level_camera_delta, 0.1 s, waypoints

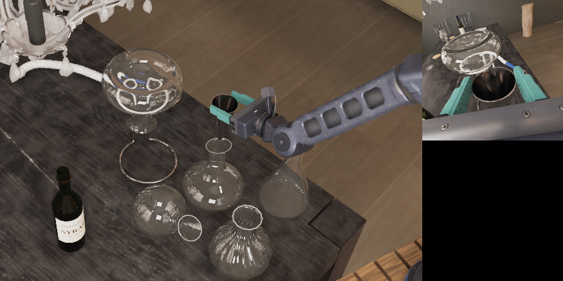R 140 1270 1228, -68 25 69, 71 0 70, 67. Camera 1633, 6 75 65, 100 -8 0

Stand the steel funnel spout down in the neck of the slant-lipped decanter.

R499553500500500500490
